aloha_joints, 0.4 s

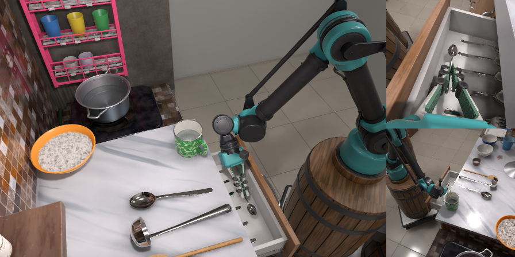R joints -26 36 151 43 108 75, 569 314 59, -56 45 -70, 65 76 -5, 6. Camera 473 882 1000, 31 -60 -74, -89 -46 -1
[-0.446, 0.630, 2.627, 0.747, 1.892, 1.305, 0.05]

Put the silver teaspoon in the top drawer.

[-0.445, 0.654, 2.653, 0.747, 1.893, 1.305, 0.00]
